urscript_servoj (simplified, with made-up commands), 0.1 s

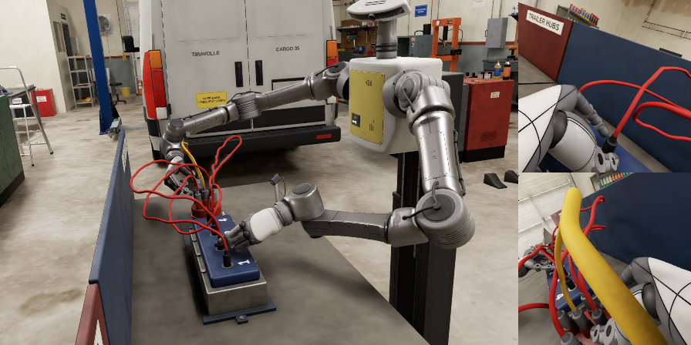R joints 63 44 -61 66 136 -60 -10, 683 -105 145, -57 59 -57, 74 67 -5, 14, tips 15 29 135, 16 73 136, 7 46 75, -11 44 69. L joints 21 54 -54 114 -26 -63 156, 655 262 126, 74 -44 -51, -57 -81 -13, 14, tips 15 -29 134, 16 -72 136, 7 -46 77, -11 -43 68. Torso joints 828. Base. Camera 809 1255 604, -24 -93 -29, -96 26 -5
right: servoj([1.1022, 0.7725, -1.0708, 1.1544, 2.3759, -1.0441, -0.1673])
right: rq_move(220)
right: set_thumb([0.015, 0.029, 0.135])
right: set_index([0.016, 0.073, 0.136])
right: set_middle([0.007, 0.046, 0.075])
right: set_ring([-0.011, 0.044, 0.069])
left: servoj([0.3687, 0.9360, -0.9363, 1.9814, -0.4480, -1.0963, 2.7144])
left: rq_move(220)
left: set_thumb([0.015, -0.029, 0.134])
left: set_index([0.016, -0.072, 0.136])
left: set_middle([0.007, -0.046, 0.077])
left: set_ring([-0.011, -0.043, 0.068])
set_torso([0.828])
set_base([0.000, 0.000, 0.0000])

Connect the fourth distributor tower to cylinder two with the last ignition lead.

right: servoj([1.1224, 0.7761, -1.0504, 1.0891, 2.3823, -1.0958, -0.1836])
right: rq_move(221)
right: set_thumb([0.015, 0.030, 0.135])
right: set_index([0.016, 0.072, 0.136])
right: set_middle([0.007, 0.047, 0.078])
right: set_ring([-0.011, 0.043, 0.070])
left: servoj([0.2863, 0.9547, -0.8395, 2.0651, -0.4129, -1.0857, 2.6249])
left: rq_move(222)
left: set_index([0.016, -0.071, 0.136])
left: set_middle([0.007, -0.046, 0.079])
left: set_ring([-0.011, -0.044, 0.070])
set_torso([0.829])
set_base([0.000, 0.000, 0.0004])
